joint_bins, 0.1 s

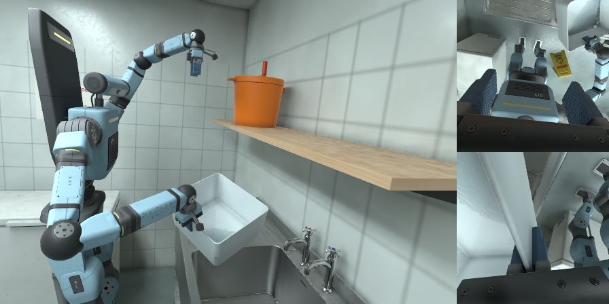R joints 9 57 -19 118 70 -76 94, 479 -358 1132, 19 39 -90, -84 -41 -35, 4. L joints 155 6 -124 66 -25 103 -133, 512 39 1777, 0 0 -100, 0 -100 0, 94. Torso joints 554. Camera 337 -1366 1620, 26 95 -17, 97 -25 8

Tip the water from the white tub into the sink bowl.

135 118 120 123 124 127 124 0 128 128 128 128 128 128 128 255 128
